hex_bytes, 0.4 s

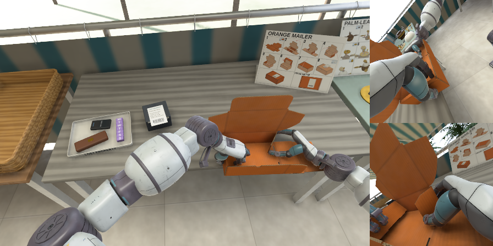R 345 784 500, -92 37 13, 3 -27 96, 56, tips 24 20 153, 29 96 155, 6 96 155. L 143 754 406, -1 99 13, -100 -1 -3, 43, tips 22 -30 153, 29 -87 155, 6 -100 154. Base. Camera 1590, -3 78 63, 100 4 0

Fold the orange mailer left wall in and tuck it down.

80080080080080080076080080080080E7FF80180080080079681B8927FD86E800B818007DE7F67FF8227F7800823801800800800
